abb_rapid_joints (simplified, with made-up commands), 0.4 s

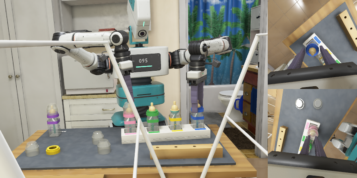R joints 122 37 -108 97 -61 84 146, 458 -145 1049, 0 12 -99, -100 1 0, 18. L joints 107 29 -100 85 105 -89 -80, 509 139 991, 0 0 -100, 72 -70 0, 63. Torso joints 345. Base. Camera 1483 -352 1285, -96 21 -18, 22 97 -5
T_ROB_R: MoveAbsJ [121.9,37.3,-108.1,96.8,-61.0,83.6,145.6], v10, fine, tool0;
T_ROB_R: g_MoveTo 18.2;
T_ROB_L: MoveAbsJ [107.0,28.8,-100.3,85.0,105.0,-89.4,-79.6], v10, fine, tool0;
T_ROB_L: g_MoveTo 62.5;
Set_torso [344.5];
Set_base [0.0,0.0,0.0];

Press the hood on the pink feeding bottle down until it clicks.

T_ROB_R: MoveAbsJ [121.9,37.3,-110.1,97.6,-61.1,81.6,145.3], v20, fine, tool0;
T_ROB_L: MoveAbsJ [110.1,28.1,-105.2,85.2,108.0,-86.3,-25.5], v50, fine, tool0;
Set_torso [345.8];
Set_base [0.0,-0.1,0.0];
